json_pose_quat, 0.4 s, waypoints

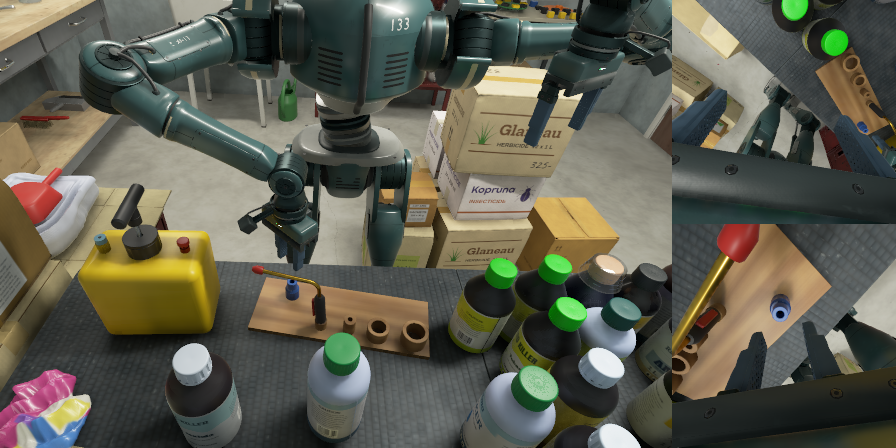R 346 -133 132, -1 -1 -100, -69 -72 1, 38. L 327 307 438, 1 0 -100, 52 -85 0, 110. Base. Camera 908 -79 731, -75 5 -66, 1 100 6
{"right": {"position": [0.346, -0.133, 0.132], "rotation": [0.005, 0.928, -0.371, -0.002], "gripper": 0.038}, "left": {"position": [0.327, 0.307, 0.438], "rotation": [0.001, -0.963, -0.270, -0.003], "gripper": 0.110}, "base": [0.000, 0.000, 0.000]}

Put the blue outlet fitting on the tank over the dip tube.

{"right": {"position": [0.349, -0.129, 0.059], "rotation": [0.003, 0.945, -0.328, -0.004]}, "left": {"position": [0.327, 0.307, 0.439]}}
